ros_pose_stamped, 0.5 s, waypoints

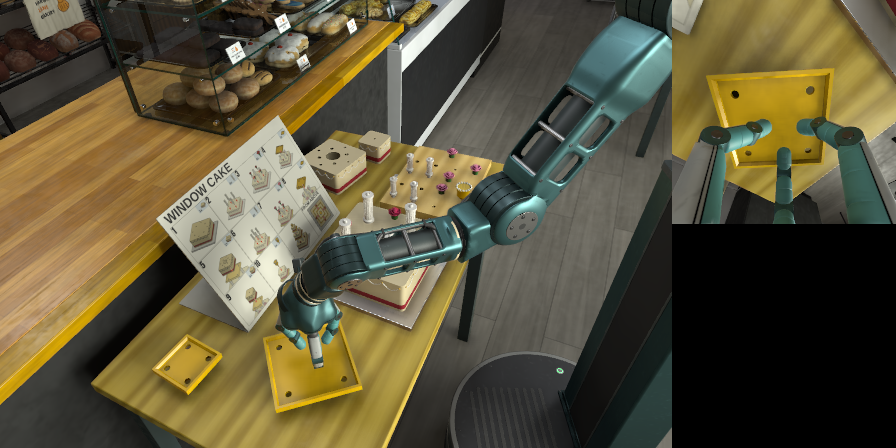R 568 154 49, -1 0 -100, -97 25 0, 35, tips 0 -26 152, 23 13 152, -23 13 152. Base. Camera 442 666 782, 10 -75 -65, -100 -7 -7
pose: {position: {x: 0.5684, y: 0.1537, z: 0.0489}, orientation: {x: 0.611, y: -0.792, z: -0.001, w: 0.002}}
gripper: {position: 0.0353}
thumb: {thumb_x: 0.0000, thumb_y: -0.0258, thumb_z: 0.1519}
index: {index_x: 0.0225, index_y: 0.0130, index_z: 0.1521}
middle: {middle_x: -0.0226, middle_y: 0.0130, middle_z: 0.1525}
base: {forward: 0.0000, left: 0.0000, turn_left: 0.000}

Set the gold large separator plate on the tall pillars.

pose: {position: {x: 0.5763, y: 0.1689, z: 0.0298}, orientation: {x: 0.633, y: -0.774, z: -0.001, w: -0.001}}
gripper: {position: 0.0352}
thumb: {thumb_x: 0.0000, thumb_y: -0.0257, thumb_z: 0.1516}
index: {index_x: 0.0226, index_y: 0.0130, index_z: 0.1520}
middle: {middle_x: -0.0221, middle_y: 0.0126, middle_z: 0.1524}
